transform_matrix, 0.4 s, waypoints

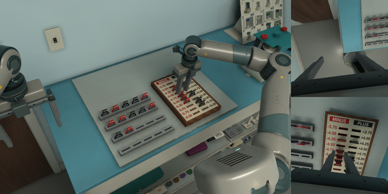R 594 -343 86, 0 0 -100, -1 -100 0, 36. L 502 318 328, 0 0 -100, 0 -100 0, 128. Base. Camera 21 271 917, 55 -38 -74, -52 -85 5
right matrix: 1.000 -0.011 -0.003 0.594 -0.011 -1.000 0.002 -0.343 -0.003 -0.002 -1.000 0.086; gripper: 0.036
left matrix: 1.000 0.001 -0.002 0.502 0.001 -1.000 0.001 0.318 -0.002 -0.001 -1.000 0.328; gripper: 0.128
base: 0.000 0.000 0.000

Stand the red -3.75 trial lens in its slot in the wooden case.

right matrix: 1.000 -0.011 -0.003 0.570 -0.011 -1.000 0.000 -0.201 -0.003 0.000 -1.000 0.104
left matrix: 1.000 0.001 -0.002 0.502 0.001 -1.000 -0.001 0.319 -0.002 0.001 -1.000 0.328
